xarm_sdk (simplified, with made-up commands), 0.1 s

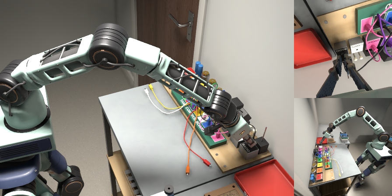R 734 -252 89, 57 5 -82, -8 100 1, 11. Base. Camera 159 -909 1009, 22 71 -67, 95 -30 0
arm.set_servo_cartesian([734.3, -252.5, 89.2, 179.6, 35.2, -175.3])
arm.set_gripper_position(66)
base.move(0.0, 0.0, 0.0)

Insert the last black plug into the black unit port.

arm.set_servo_cartesian([733.3, -252.2, 84.2, 179.6, 35.2, -175.3])
arm.set_gripper_position(0)
